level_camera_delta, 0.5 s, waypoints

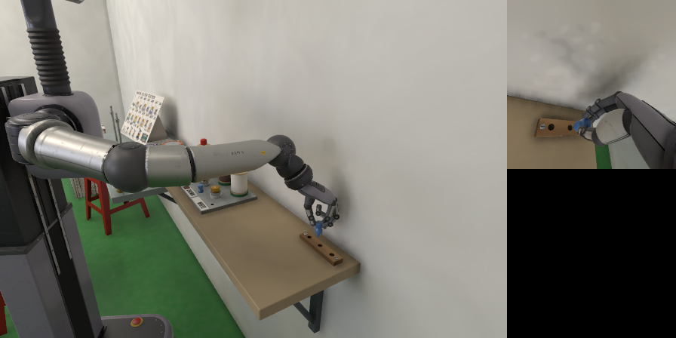R 152 387 620, 0 100 0, 99 0 -14, 11, tips 12 27 104, 20 50 105, 5 51 105, -9 35 48. Base. Camera 462, 0 38 93, 100 1 0

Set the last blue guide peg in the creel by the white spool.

R390483582499494501489t501513496i499494498m500494497r500502498
